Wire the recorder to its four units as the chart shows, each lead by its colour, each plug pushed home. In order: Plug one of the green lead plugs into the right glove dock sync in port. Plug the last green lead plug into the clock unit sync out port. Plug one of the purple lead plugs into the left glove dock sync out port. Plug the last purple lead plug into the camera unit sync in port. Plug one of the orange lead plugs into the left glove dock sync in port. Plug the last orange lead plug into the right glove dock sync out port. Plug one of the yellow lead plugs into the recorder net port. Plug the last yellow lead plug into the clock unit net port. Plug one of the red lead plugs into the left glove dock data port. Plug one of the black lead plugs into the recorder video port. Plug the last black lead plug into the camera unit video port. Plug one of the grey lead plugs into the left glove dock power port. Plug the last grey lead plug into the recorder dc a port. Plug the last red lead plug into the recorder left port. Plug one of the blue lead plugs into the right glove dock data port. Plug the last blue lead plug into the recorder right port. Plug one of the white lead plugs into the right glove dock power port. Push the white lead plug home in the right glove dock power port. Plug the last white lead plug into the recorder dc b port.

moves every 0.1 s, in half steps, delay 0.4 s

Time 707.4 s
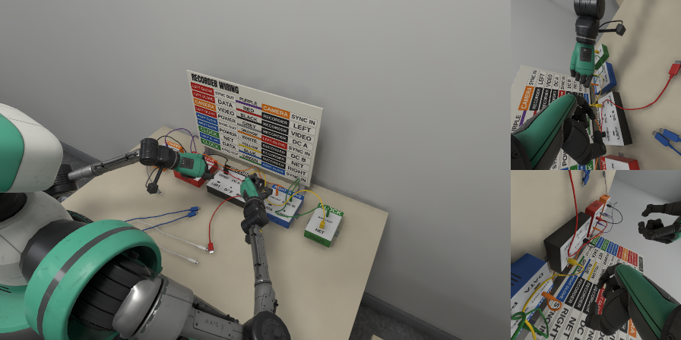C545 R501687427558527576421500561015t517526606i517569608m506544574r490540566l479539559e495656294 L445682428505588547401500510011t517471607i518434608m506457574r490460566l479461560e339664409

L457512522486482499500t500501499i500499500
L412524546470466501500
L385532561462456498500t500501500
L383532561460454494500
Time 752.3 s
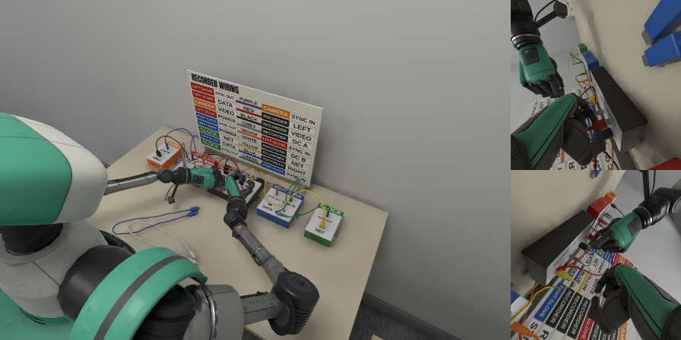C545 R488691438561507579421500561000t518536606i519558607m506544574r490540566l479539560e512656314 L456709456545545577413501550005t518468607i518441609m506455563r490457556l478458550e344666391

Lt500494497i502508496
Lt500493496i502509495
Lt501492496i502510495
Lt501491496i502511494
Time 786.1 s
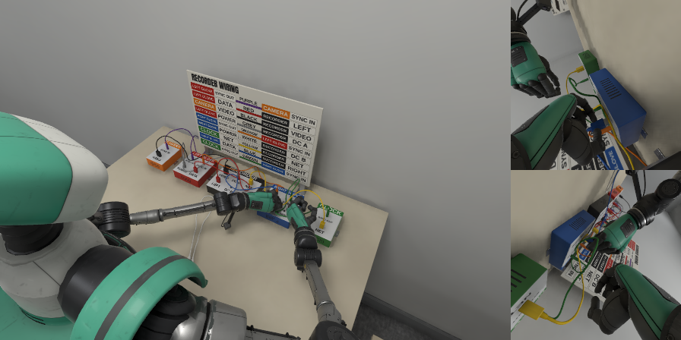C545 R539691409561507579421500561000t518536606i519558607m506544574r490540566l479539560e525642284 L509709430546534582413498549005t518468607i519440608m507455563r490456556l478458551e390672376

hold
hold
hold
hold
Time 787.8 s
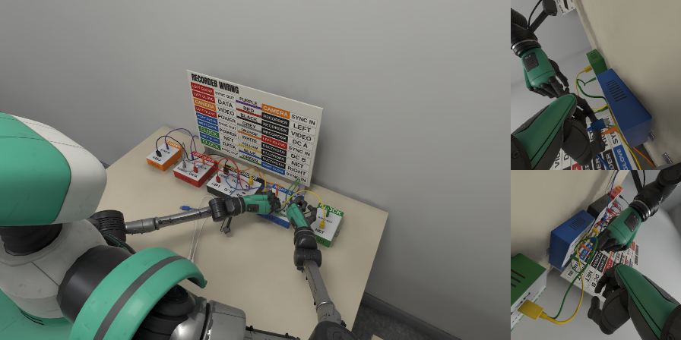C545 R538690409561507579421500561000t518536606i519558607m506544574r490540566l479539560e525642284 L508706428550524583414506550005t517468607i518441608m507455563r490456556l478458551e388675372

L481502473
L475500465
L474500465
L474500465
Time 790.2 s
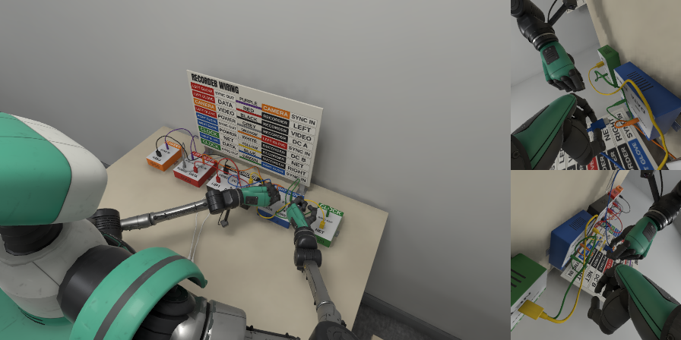C545 R538691409561507579421500561000t518536606i519558607m506544574r490540566l479539560e525642284 L507695427550524583414506550005t518468607i518440609m507455563r490456556l478458551e383676373

L498532500
L498522500500500502500
hold
hold
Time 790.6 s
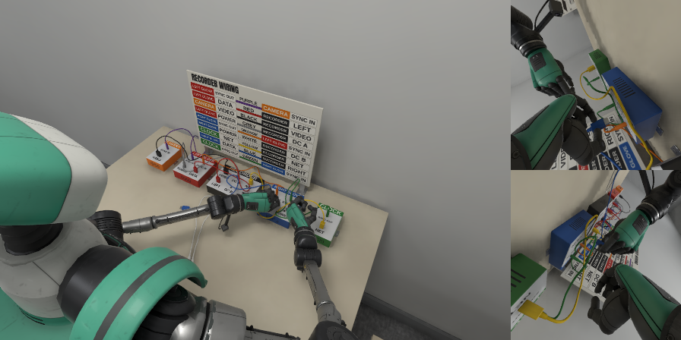C545 R539691409561507579421500561000t518536606i519558607m506544574r490540566l479539560e525642284 L507704426549524584414502550005t518468607i518440609m507455563r490456556l478458551e385676371

hold
L500500500498500494500
L500502500496500490500
L500506498496500492500
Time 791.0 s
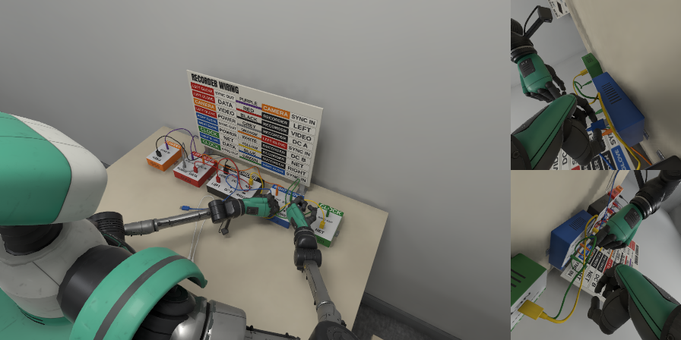C545 R539691409561507579421500561000t518536606i519558607m506544574r490540566l479539560e525642284 L507708427549525584413501550005t518468607i519441609m507455563r490456556l478458551e386676370

L500508500498500496500
L500510500
L500510500
hold
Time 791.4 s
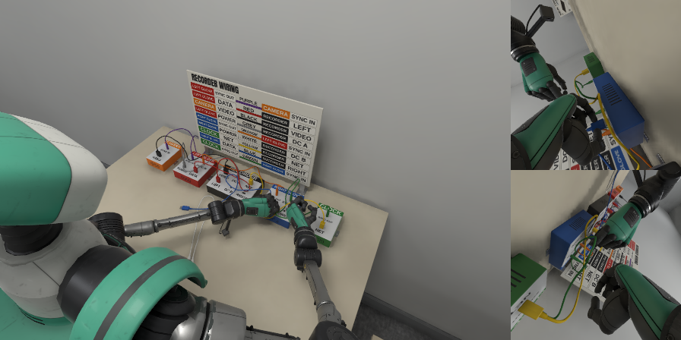C545 R539691409561507579421500561000t518536606i519558607m506544574r490540566l479539560e525642284 L507709426550524583414505550005t518468607i519441609m507455563r490456556l478458551e386676370

Lt502489494i502512493
Lt502487493i502514492
Lt502486492i502515491
L500504500498500498500t502483491i502517489
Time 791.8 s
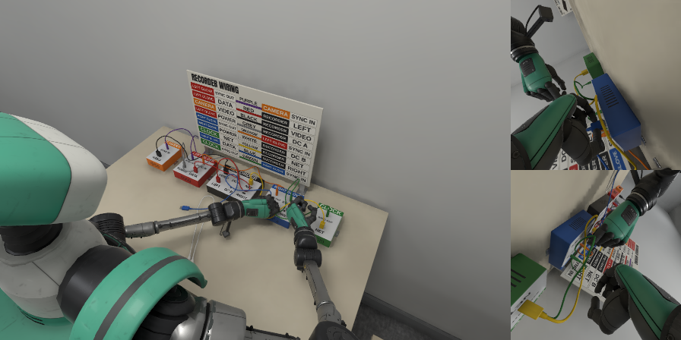C545 R538691409561507579421500561000t518536606i519558607m506544574r490540566l479539560e525642284 L507710426550524583414507550005t517468607i519440609m507455563r490456556l478458551e387676369

L498504502494500492500t503482490i503519488
L496506502493500486500
L498510502495500488500
L500514500
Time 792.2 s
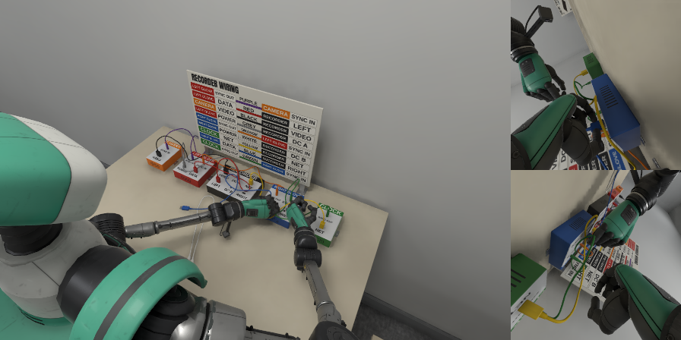C545 R538691409561507579421500561000t518536606i519558607m506544574r490540566l479539560e525642284 L507711426550524583414507550005t516467607i519440609m507455563r490456556l478458551e387676369

L500518500498500500500
L500520500
L500520500
L498522500
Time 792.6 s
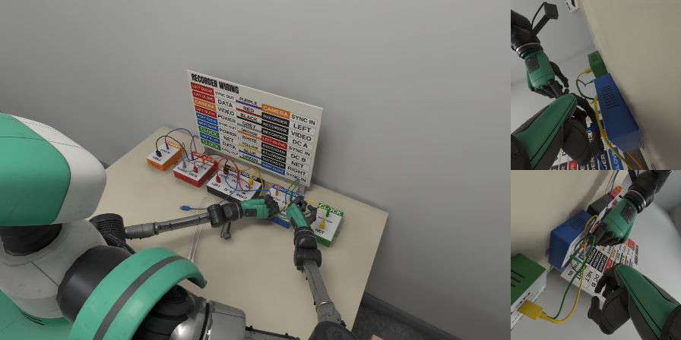C545 R538690409561507579421500561000t518536606i519558607m506544574r490540566l479539560e525642284 L507711426552523582415515550005t515467607i519440609m507455563r490456556l478458551e388676368

Le502498504
hold
hold
hold
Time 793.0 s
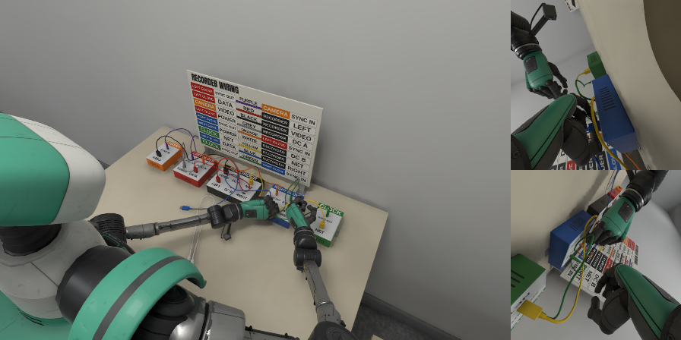C545 R538690408561507579421500561000t518536606i519558607m506544574r490540566l479539560e525642284 L507712426552523582415516550004t513467606i519440609m507455563r490456556l478458551e388676368

L500510502494500506500
L500508502488500507500
L500510502486500509500
L500514500486500509500
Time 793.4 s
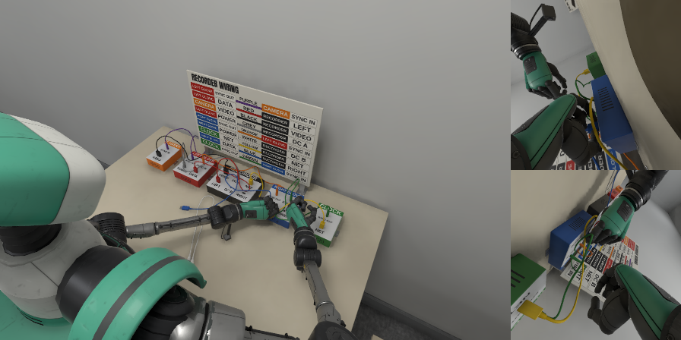C545 R538690408561507579421500561000t518536606i519558607m506544574r490540566l479539560e525642284 L507713426552523582415516550004t513467606i519440609m507455563r490456556l478458551e388676369

L498518500490500508500
L498522498494500504500
L496522500
L496518502
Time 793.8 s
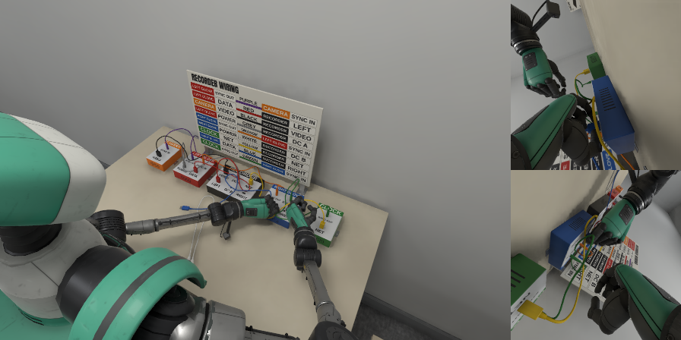C545 R538690409561507579421500561000t518536606i519558607m506544574r490540566l479539560e525642284 L507713427551531580414515549004t513467606i519440609m507455563r490456556l478458551e387675371

L498518500
L502518498
hold
L500516500
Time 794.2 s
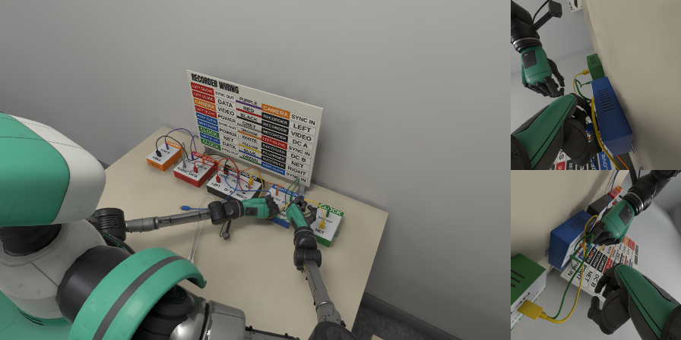C545 R538690408561507579421500561000t518536606i519558607m506544574r490540566l479539560e525642284 L507714427551534579414516549004t513467606i519440609m507455563r490456556l478458551e387675373

hold
hold
R519494481490500508500 L500508500t507484491i503517489m500500501r500501501
R532486461481500513500 L500500500t506492496i501507494m500501505r500502503l500501501
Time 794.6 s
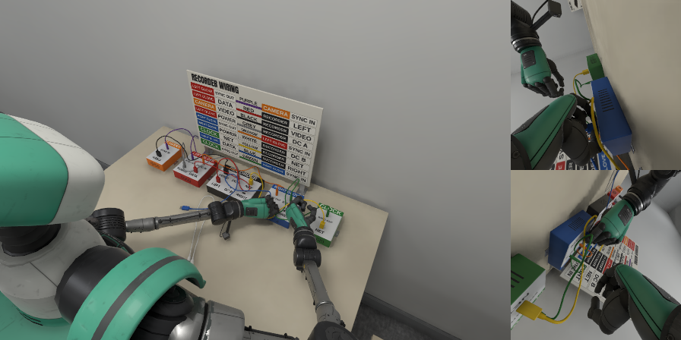C545 R538690409561507579421500561000t518536606i519558607m506544574r490540566l479539560e525642284 L507714427551534579414516549004t513467606i519440609m507455563r490456556l478458551e387675373

R529486467485500511500 Lt504503500i499496498m500501509r500501505l500501504
R511496486 L500496496500498500500t504507501i499492499m500499508r500502506l501502505
L493480480500496502500t503508501i499491499m500500506r500501504l501501504
L483454465500492506500t502507501i499494500m500500504
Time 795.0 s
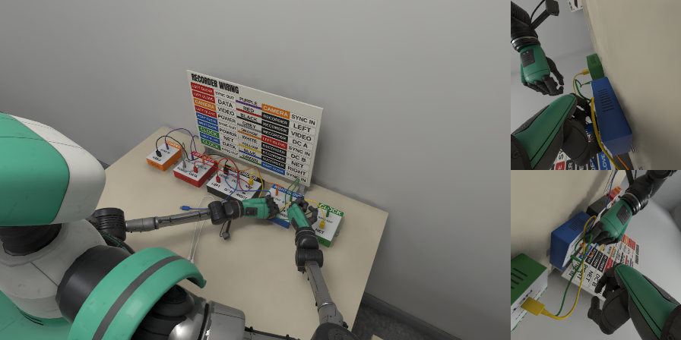C545 R541689405561514578421500561000t518536606i519558607m506544574r490540566l479539560e526638280 L507714427551535579414515549004t513467606i518440609m507456564r490457557l478458551e387675373

L480420455493478512500t501502499i500498500r500500502l500500502e492532416
L478398457483466517500e516520413
R500498498 L472398461469462521500i500501500r500500502l500500502e522504453
L470414457457470522500r500500502e520492505
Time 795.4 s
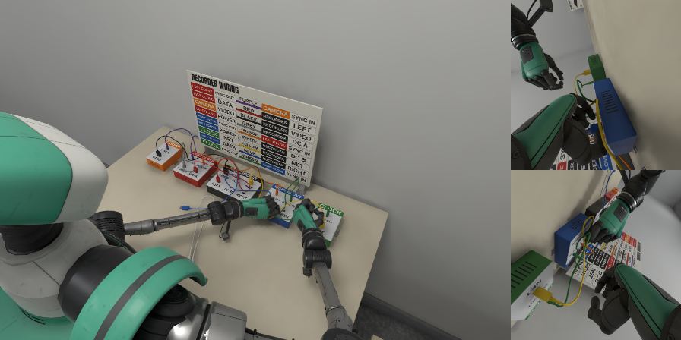C545 R543689403560518578421500561000t518536606i519558607m506544574r490540566l479539560e527636279 L505710423548536580412514546016t517475607i517431607m507456573r490459562l479460556e384678368

L470436453447478522500l500500501e518484539
L470452449443482522500t499499500e520478555
L472460449441484519500r500501501e521472559
L474464451445484516500l501501501e520470555
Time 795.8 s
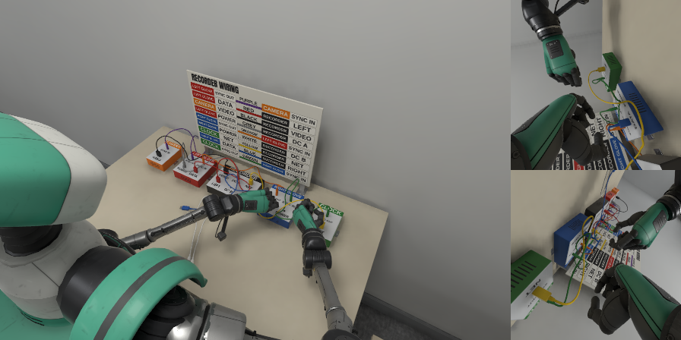C545 R543689403560517578421500561000t518536606i519558607m506544574r490540566l479539560e527636279 L499692414524557579403508524016t518475606i517432607m507456574r490459565l478460558e386680359

L483476467464490510500e514478537
L495490486484496505500
hold
hold
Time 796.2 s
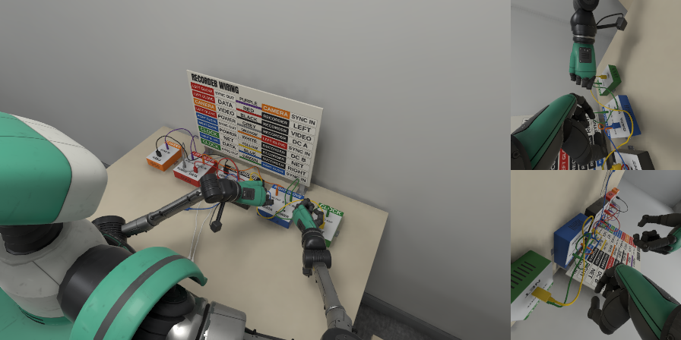C545 R542689403560517578421500561000t518536606i519558607m506544574r490540566l479539560e527636279 L492685403507585553401501511015t517474606i517432607m507456574r490460566l478460559e390675369

L500498500
hold
R500498500
hold
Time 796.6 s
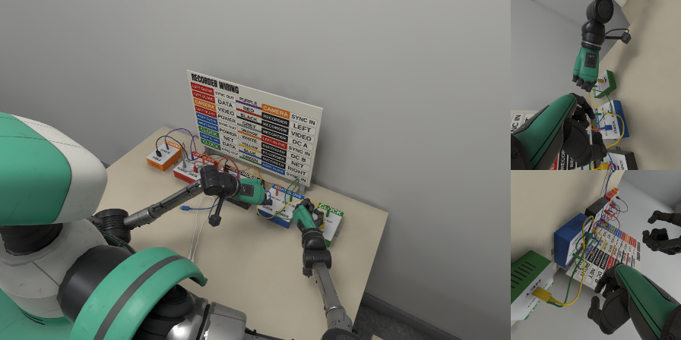C545 R542689403560517578421500561000t518536606i519558607m506544574r490540566l479539560e527636279 L492684401504588547400500510015t517474606i517432607m507456574r490460566l479461560e391674371

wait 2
R488500503496504504500t500493500i499506500 L488500507e485500513
R476500507490508508500t499489500i498511500 L475500515e471500527
R466502509485510511500 L467500519e465500532
R462500510487510511500 L467498519e465498530
R462500510487508511500e498506506 L467498517e465496530
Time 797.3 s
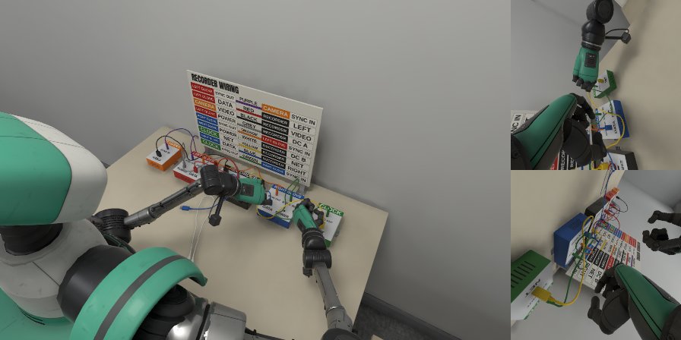C545 R542689403561518577421500562001t518535606i518559607m506544574r490540566l479539560e527636279 L491683402504588547400500510015t517474606i517432607m507456574r490460566l479461560e390674372

R464500510487508511500t500499500e505492516 L469498517e463494530
R462502508485508511500 L467500517e461492532
R451500512481514517500 L455500526e448490536
R437500517477518523500 L438500535e437494529
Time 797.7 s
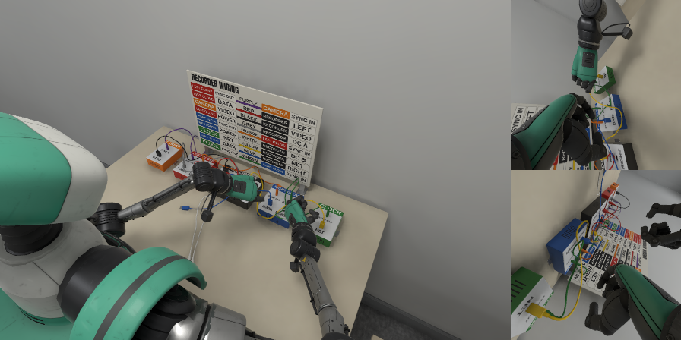C545 R536689405564529572425499567016t517526606i517569607m506544574r490540566l479539560e526638278 L485683405505588547400500510015t517474606i517432607m507456574r490460566l479461560e385674377

R423502519473520527500 L426500541
R409502522468524535500 L414500548
R393500525464530544500 L402500554
R383500527464532550500 L391500559
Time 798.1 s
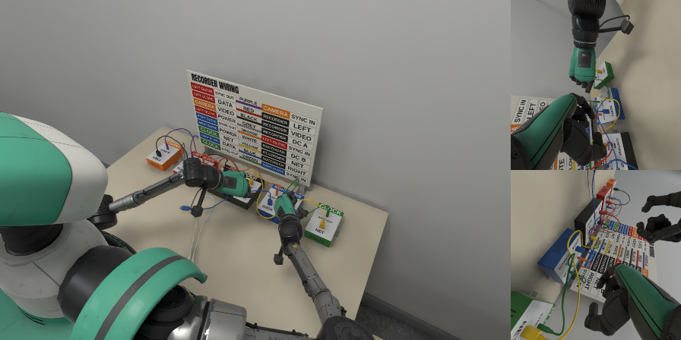C545 R527690407565543563431499572017t517525606i517569607m506544574r490540566l479539560e528634283 L477683410504588547400500510015t517474606i517432607m507456574r490460566l479461560e377672384

R381500527466532553500 L387500561
R383500529470534553500 L387500561
R381498529474534555500e462512586 L389500561
R381502529478534557500e461516574 L389500561
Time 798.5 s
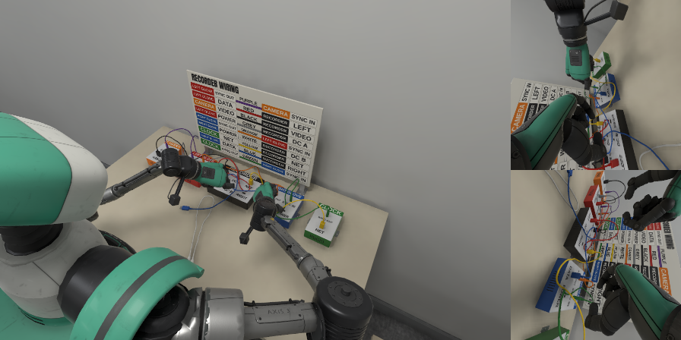C545 R505692412557574535448499585017t517525606i517569607m506544574r490540566l479539560e528630304 L456683421505588547400500510015t517474606i517432607m507456574r490460566l479461560e355671387

R383502529481532559500 L389500561
R383508529483532559500 L397500556
R385510529487532560500 L410500548
R385518527491534560500 L443500532500500500500
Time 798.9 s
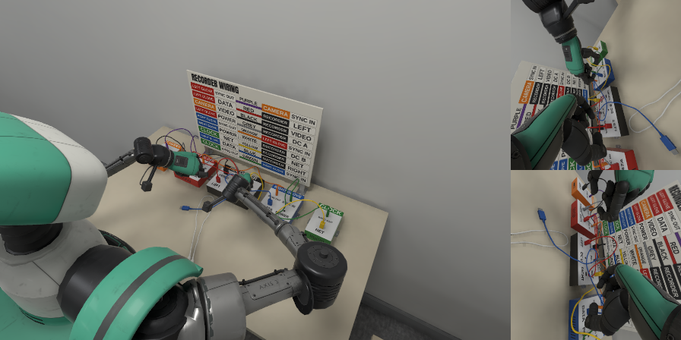C545 R479693418528595509470500595017t517525606i517569607m506544574r490540566l479539560e521633321 L434683434505588547400500510015t517474606i517432607m507456574r490460566l479461560e334664387

R387528527495534560500e451556520 L475500513
R395552525500530554500e448564510
R411578522504526546500e442572499
R435596513505520534500e444570492
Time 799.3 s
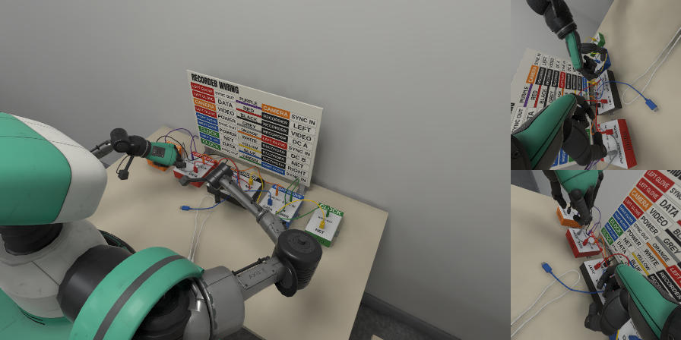C545 R457695423492600499490500599017t517525606i517569607m506544574r490540566l479539560e514639329 L417684444504588547400500510015t517474606i517432607m507456574r490460566l479461560e322658385

R460598508503512520500
R482570503504506508500
R496532500
hold
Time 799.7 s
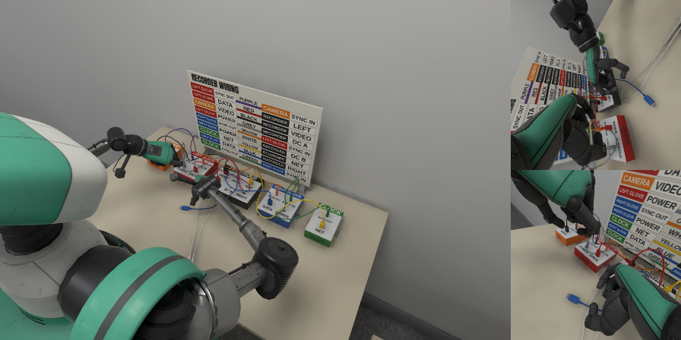C545 R435707428457590503510501600017t517525606i517569607m506544574r490540566l479539560e503651332 L415683445505588547400500510015t517474606i517432607m507456574r490460566l479461560e320656385

hold
hold
hold
R484518505498500490500
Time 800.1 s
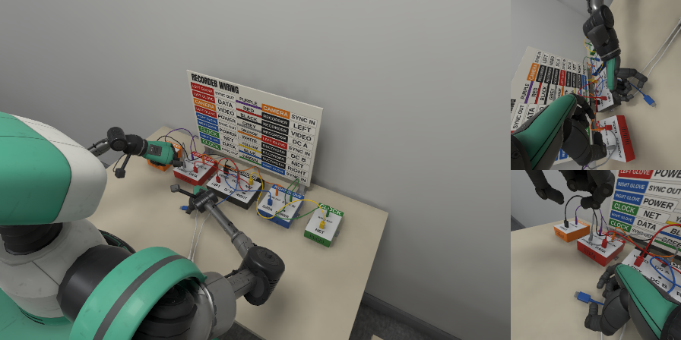C545 R432719429452587506514500599017t517525606i517569607m506544574r490540566l479539560e495659331 L415684445505588547400500510015t517474606i517432607m507456574r490460566l479461560e320656385

R470536509497502480500
R466540509497502480500
R478534505499502484500
R490526502
R496518500
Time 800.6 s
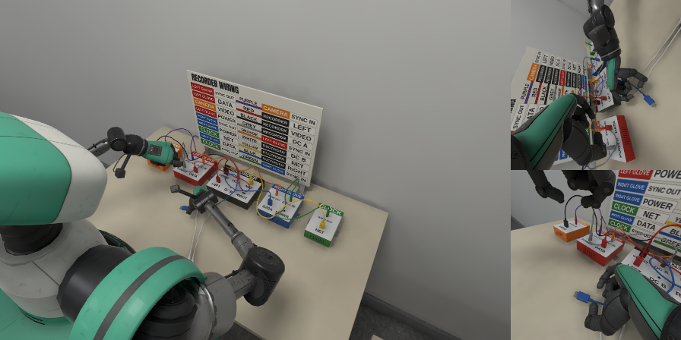C545 R431720430454589506514500599017t517525606i517569607m506544574r490540566l479539560e494660332 L416683445504588547400500510015t517474606i517432607m507456574r490460566l479461560e320656385

R500508500
hold
hold
Rt500502501i500498501
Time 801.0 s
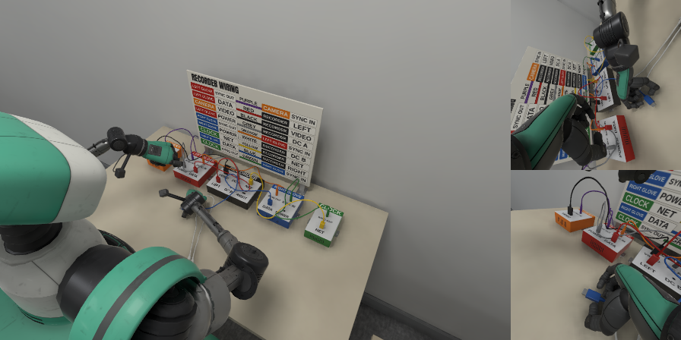C545 R426728431464593505515500599017t517525606i517569607m506544574r490540566l479539560e486662335 L415684445505588547400500510015t517474606i517432607m507456574r490460566l479461560e320656385

Rt501504501i501495501
hold
Rt500504500i500495500
Ri500495500
Ri500495500
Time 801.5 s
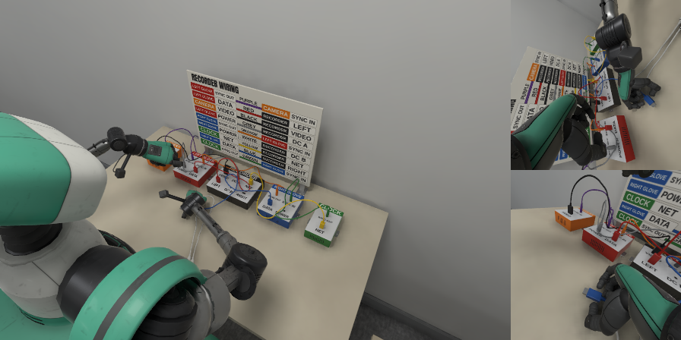C545 R426728431464593505515500599015t517526606i517568608m506544574r490540566l479539560e486662335 L415683445505588547400500510015t517474606i517432607m507456574r490460566l479461560e320656385

Rt500502500i501495500
R502498498t500503500i501495500
R502490498t500500499i500499499
R500480500t500503498i500497497m500500498r500500498l500500498
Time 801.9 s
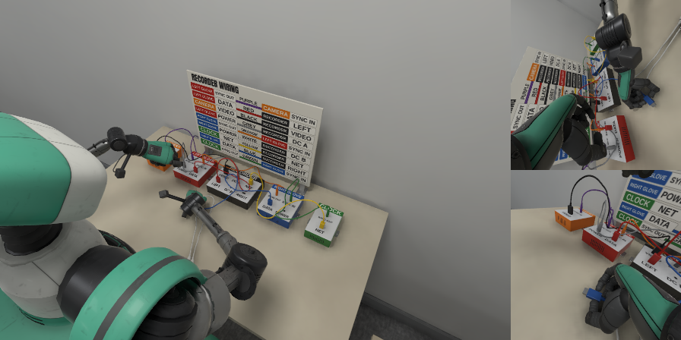C545 R426728431464593505515500599007t518530606i518561608m506543574r490540566l479539560e485662335 L415683445505588547400500510015t517474606i517432607m507456574r490460566l479461560e320656385

R500472500t500504498i500496497m500500497r500500497
R500468500t500502499i500498499m500500497l501500497
R500468500i501496499m500500497r500500497e514486507
R500478500t500501499m500500497r500500497l501500497
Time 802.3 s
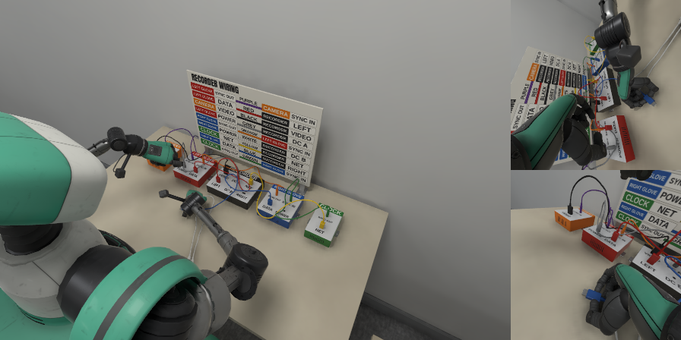C545 R426726431464593505515500599006t518530606i518560608m506544574r490540566l479539559e486662335 L415684445505588547400500510015t517474606i517432607m507456574r490460566l479461560e320656385

Rm500500497
Rm500500497r500500497
Rr499501498l500501499
R500490500500498498500t500502499m500501498
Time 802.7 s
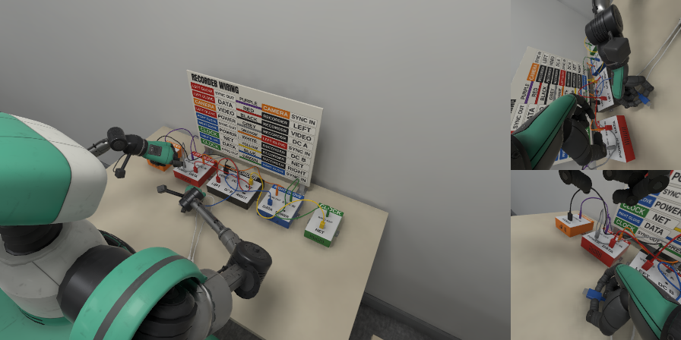C545 R426721431464593506515500599005t518532606i518560608m506544570r490540563l479539557e488660335 L415683445505588547400500510015t517474606i517432607m507456574r490460566l479461560e320656385

R508446502498494492500t500503499i500495498m500501498r500501498l500501499
R520402505499488484500t500504498i501494497m500500497r500501498l500501498
R536386510499476470500t500505498i501493497m500500497r500501498
R550400512500468458500t500506497i501492496r500501498l500501498
R556428512502462450500t500507497i501491495m500501499e527424533
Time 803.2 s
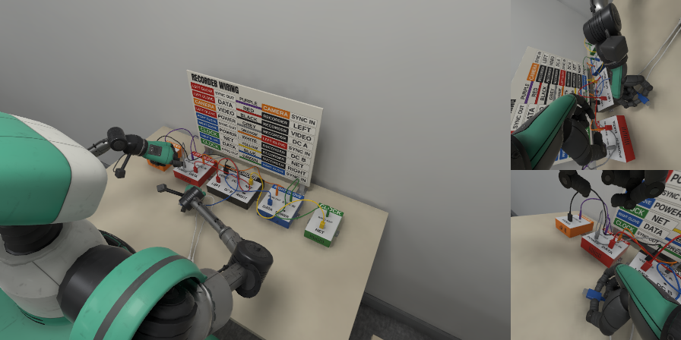C545 R427720431465593505514500599005t518532606i519560608m506544567r490541560l479540554e489659336 L415684445505588547400500510015t517474606i517432607m507456574r490460566l479461560e320656385

R560454513504460448500t500508496i502490495r500501498
R564476513508458446500t500507496i502491495
R564484513512458446500t500504498i501493497 L504500502504500500500
R562492513516460449500 L526508509522506497500
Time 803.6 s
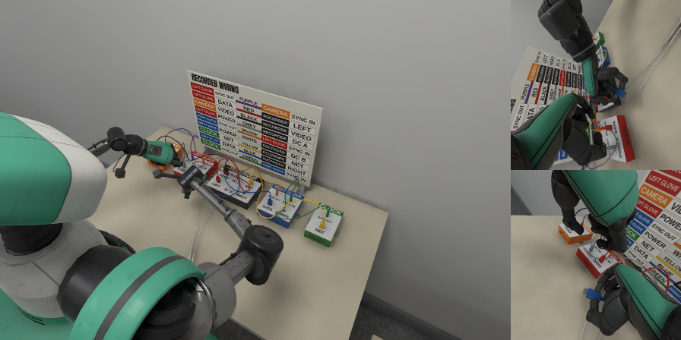C545 R435698433487599501497499600005t518532606i518560608m506544563r490542557l478541552e497645342 L415683445505588547400500510015t517474606i517432607m507456574r490460566l479461560e320656385

R560494513520460451500 L547516516542512496500
R562498513524460453500 L559520519554516492500
R562500511528458455500 L561520521558516491500
R562502511532458457500e539488470 L561522523559516489500
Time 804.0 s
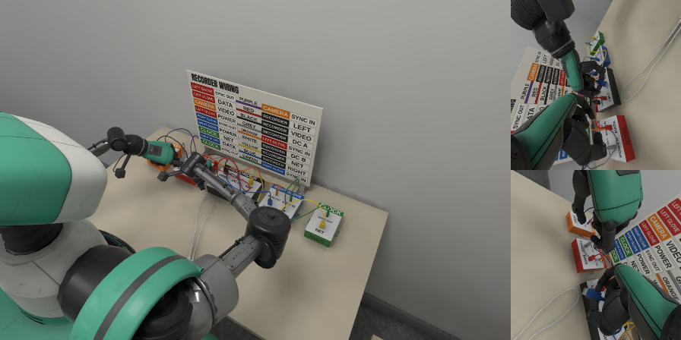C545 R449693435524597508468500595005t518532606i518560608m506545563r490543556l478541551e501636344 L416684445505587549400500510015t517474606i517432607m507456574r490460566l479461560e321657384

R562500511536460460500 L561524523559516489500
R562500513538460462500 L561524523559516487500
R562502511540460466500 L561524523557516484500
R564502513543460468500t500505497i502492495 L561524521557516482500
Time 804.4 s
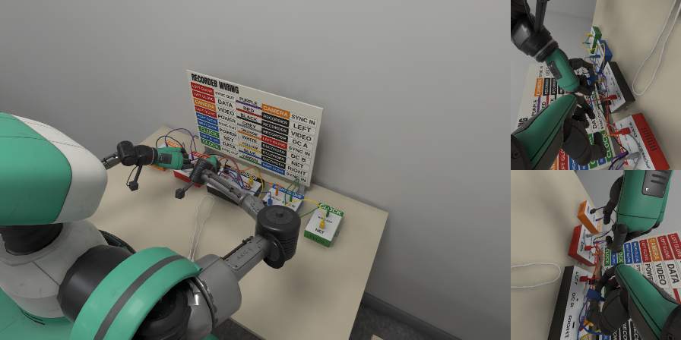C545 R461692438546584530445500584005t518532607i518560609m506545563r490543556l478541551e506633340 L427686450514567573402500519015t517474606i517432607m507456574r490460566l479461560e324662381

R560502511543462472500t500507497i502491495 L555524518553516484500
R538504504527474483500t500508496i502490494 L536518512534510489500
R516502501510490492500t500509496i502489494 L514508505
R500498502t500508496i501490494
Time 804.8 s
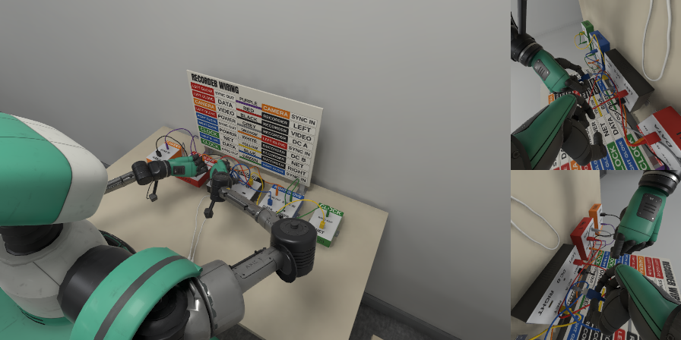C545 R476691442552553567421500562005t518532607i518560609m506545563r490543556l478541551e515637328 L441690456530528591405500531015t517474606i517432607m507456574r490460566l479461560e334672377

Rt500504498i501493497m500500499
hold
R502504500
R506534498502500500500
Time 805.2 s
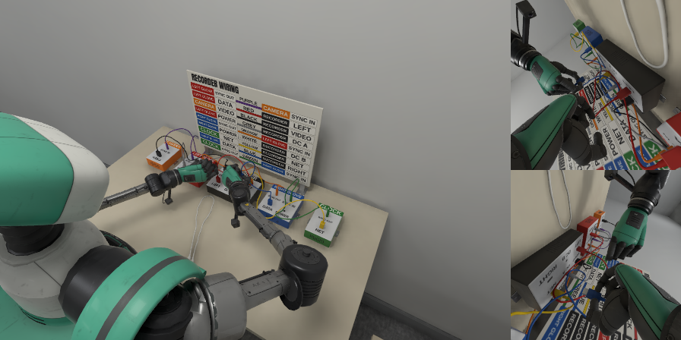C545 R482691443546536581413501549005t518532607i518560608m506545563r490543556l478541551e516643322 L448692458536507593407500536015t517474606i517432607m507456574r490460566l479461560e339674376

R506564496504500498500
R504574494
R502558496
R502540498
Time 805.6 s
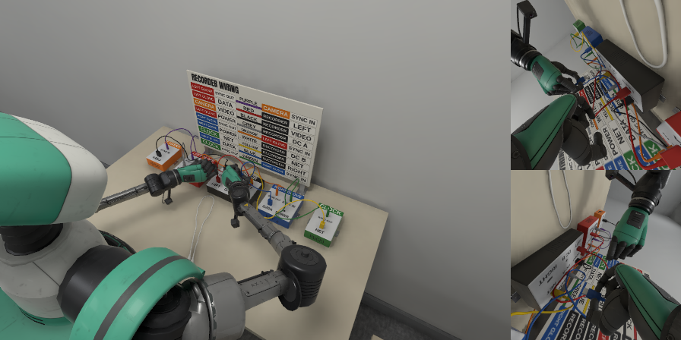C545 R482691444546536581413500549005t518532607i518560609m507545562r490543556l478541551e516643322 L448692458536507593407500536015t517474606i517432607m507456574r490460566l479461560e339674376

R500526500e484518497
R500512500
hold
hold
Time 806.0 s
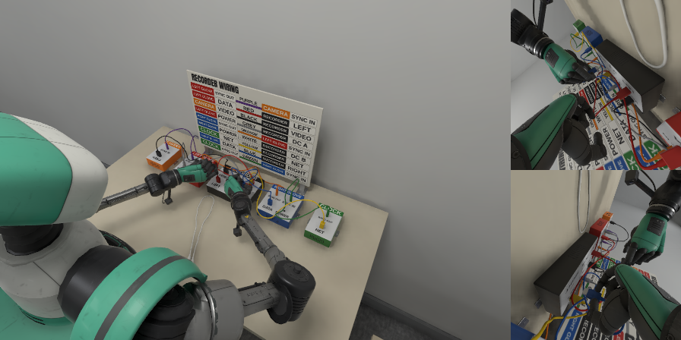C545 R483704443547534582413501549005t518532607i518560609m507545562r490543556l478541551e510655319 L448692458536507593407500536015t517474606i517432607m507456574r490460566l479461560e339674376

hold
R500500500496500500500
R500502500492500500500
R502504500
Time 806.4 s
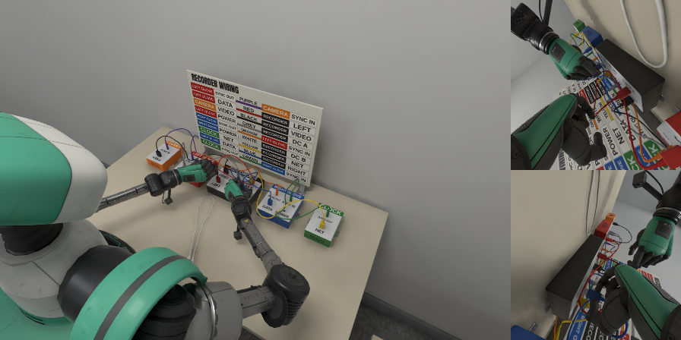C545 R483708443547534582413501549005t518532607i518560609m507545562r490543556l478541551e508658319 L448692458536507593407500536015t517474606i517432607m507456574r490460566l479461560e339674376

R500506498
R498510498
R500508500
R500508500
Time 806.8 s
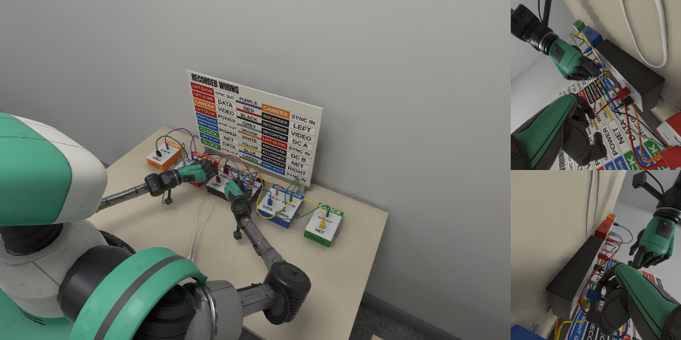C545 R483708443547537581413502549005t518532607i518560609m507545562r490543556l478541551e509655321 L448692458536507593407500536015t517474606i517432607m507456574r490460566l479461560e339674376

Ri502493496
Rt500505497i502491495
Rt501506497
Rt501507496i502489494
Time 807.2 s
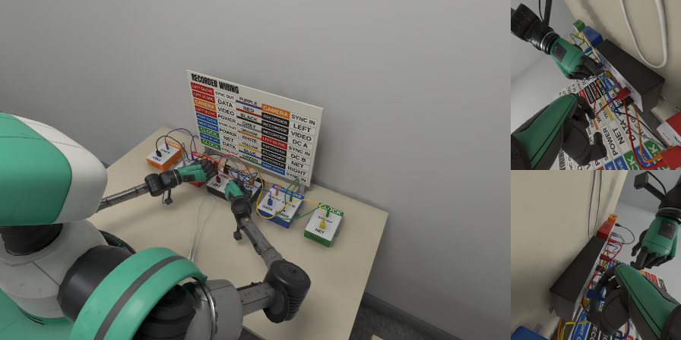C545 R483709443547537580413502549005t518532607i518560609m507545562r490543556l478541551e508656320 L448692457536507593407500536015t517474606i517432607m507456574r490460566l479461560e339674376

Rt501509496
Rt501510495i502488493
hold
hold
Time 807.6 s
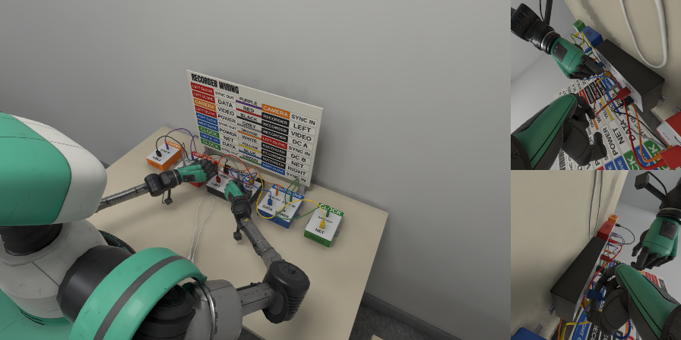C545 R483710443546537580413502549005t517532606i519560608m507545562r490543556l478541551e508656320 L448692457536507593407500536015t517474606i517432607m507456574r490460566l479461560e339674376

hold
hold
hold
R502502500504500508500
